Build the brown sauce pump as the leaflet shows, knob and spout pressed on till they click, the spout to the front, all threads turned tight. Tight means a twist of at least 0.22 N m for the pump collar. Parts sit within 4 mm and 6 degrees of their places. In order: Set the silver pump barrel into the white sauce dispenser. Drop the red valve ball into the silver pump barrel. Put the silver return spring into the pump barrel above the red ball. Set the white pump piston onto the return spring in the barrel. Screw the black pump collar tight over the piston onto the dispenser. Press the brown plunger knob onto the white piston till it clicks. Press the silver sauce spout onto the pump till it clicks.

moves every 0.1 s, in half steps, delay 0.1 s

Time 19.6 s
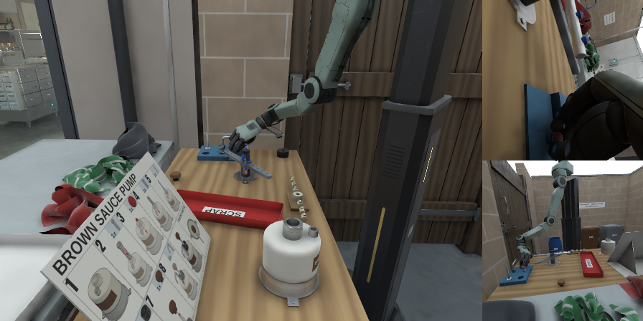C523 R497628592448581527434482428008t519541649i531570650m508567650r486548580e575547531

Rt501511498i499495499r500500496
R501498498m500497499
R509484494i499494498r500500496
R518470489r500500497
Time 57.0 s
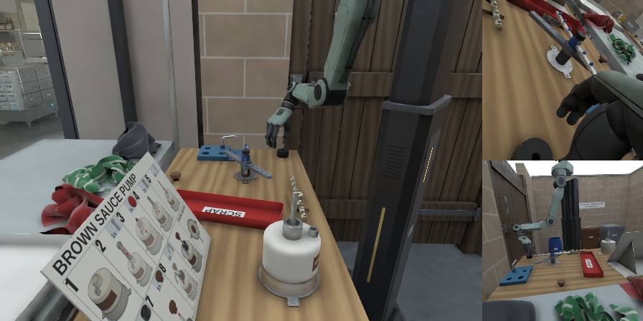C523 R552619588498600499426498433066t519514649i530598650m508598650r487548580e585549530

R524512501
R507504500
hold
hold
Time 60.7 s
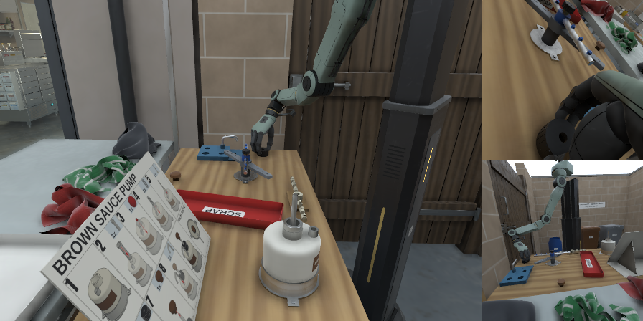C523 R531628594500600500426500433050t520522649i531590650m508591650r487548578e576542542

R498496499t501517497r500500496
R491482498t501517497i499491499m500489498r500500497
R482464497500498500500r500500497
R463446493500496500500r500501497
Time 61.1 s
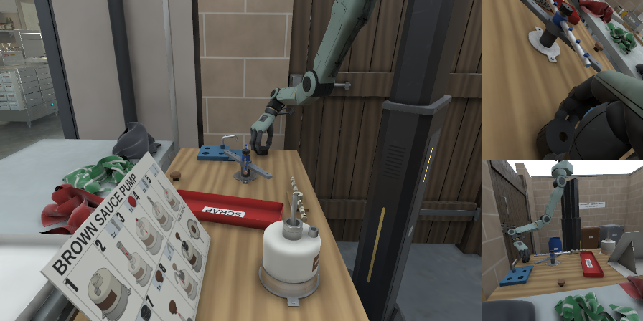C523 R529624594500600500426500432048t520522648i531589650m508590650r487548574e575543541

R444432488500496500500r500501497
R435426477500494500500
R435426467497494500500r500501497
R438428459497494500500
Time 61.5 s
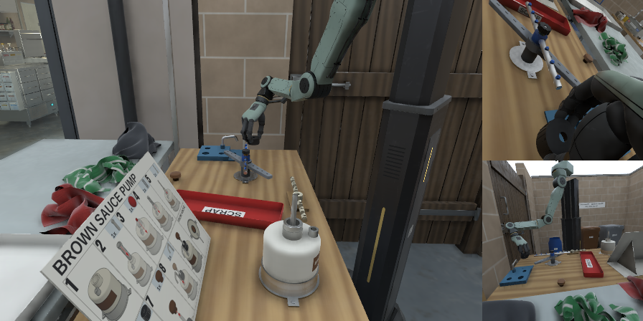C523 R515608589500600500429500429048t520522648i531589650m508590650r486549570e571544537

R441430451499494502500
R443434443499494502500r500502498
R445438437498494499500
R451442429498494499500
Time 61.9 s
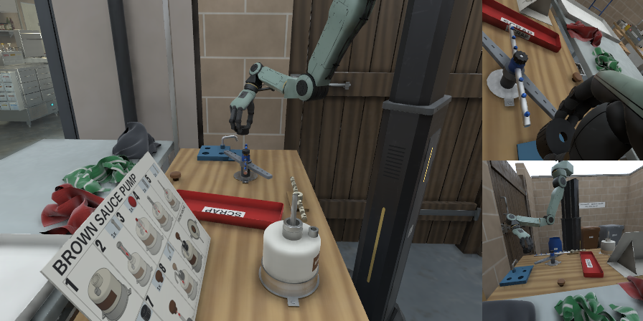C523 R503593577500600500433500426048t520522648i531589650m508590650r486552567e567545532

R456448422499494502500
R460452416499494502500
R464454414497494500500
R467458411497494500500
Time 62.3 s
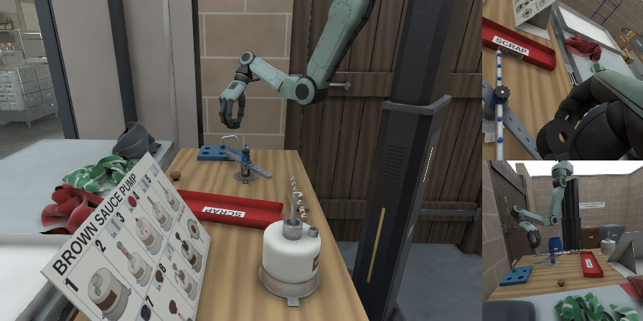C523 R494582559500600500436500423048t520522648i531589650m508590650r486552567e565547524

R468460409499494502500
R473464405499494502500
R477468403497494500500
R481472401497494500500
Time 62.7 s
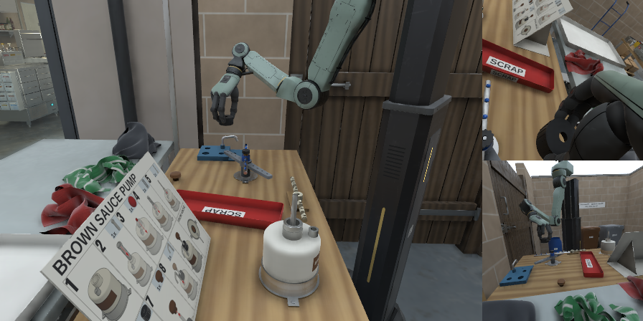C523 R487574538499600500440500420048t520522648i531589650m508590650r486552567e565549516

R484474401498494499500
R485476399498494499500
R488478399499494502500
R491478398499494502500
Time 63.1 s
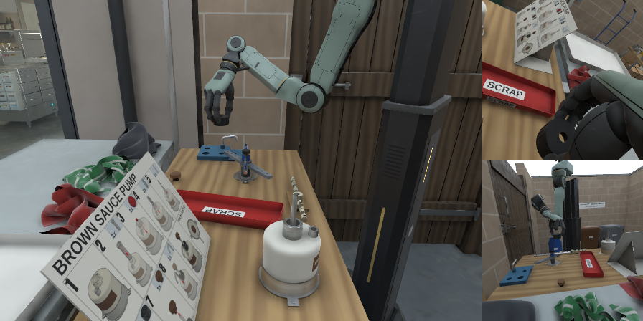C523 R484568515500600501443501418048t520522648i531589650m508590650r486552567e565550509

R494480398497492500500
R496484398497492500500
R496486398497494500500
R499488397497494500500
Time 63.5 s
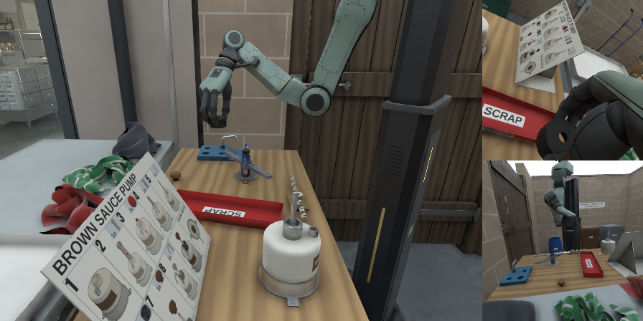C523 R483564492500600501448500415048t520522648i531589650m508590650r486552567e565551502

R505488396497494500500
R508490396499494502500
R508492396499494502500
R510494396497494500500
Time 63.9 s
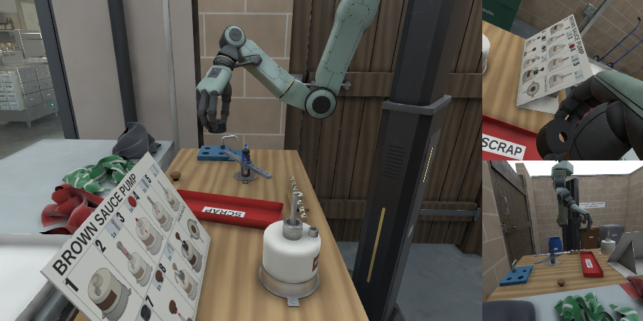C523 R484562469499600501452500412048t520522648i531589650m508590650r486552567e566552496

R515496396497494500500
R518496399497494500500
R521498398500494500500
R524500398499494502500
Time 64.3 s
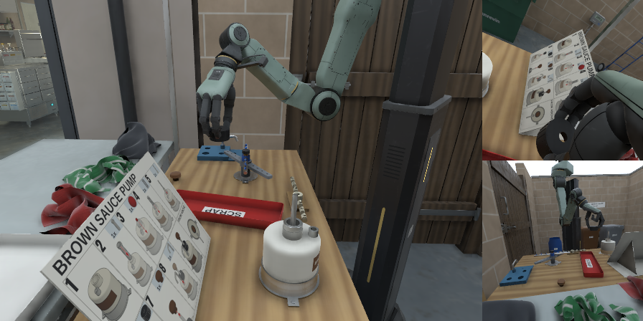C523 R488561446500600501456501410048t520522648i531589650m508590650r486552567e566551490

R528500399497494500500
R531502401497494500500
R536504402497494500500
R543506405498494499500
